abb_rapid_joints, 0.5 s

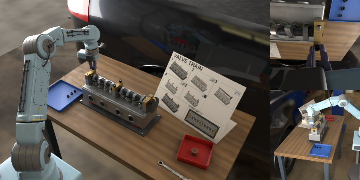R joints -36 43 -31 75 0 79 146, 627 196 195, 1 -1 -100, -26 97 -1, 12. Torso joints 493. Base. Camera -224 -666 1030, 63 44 -64, 57 -82 0
MoveAbsJ [-36.5,43.2,-31.2,75.4,-0.5,79.4,146.5], vmax, fine, tool0;
g_MoveTo 11.9;
Set_torso [493.0];
Set_base [0.0,0.0,0.0];

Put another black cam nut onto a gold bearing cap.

MoveAbsJ [-35.9,43.0,-30.4,75.6,-0.9,78.9,144.0], vmax, fine, tool0;
g_MoveTo 26.9;
Set_base [0.0,-0.1,0.0];
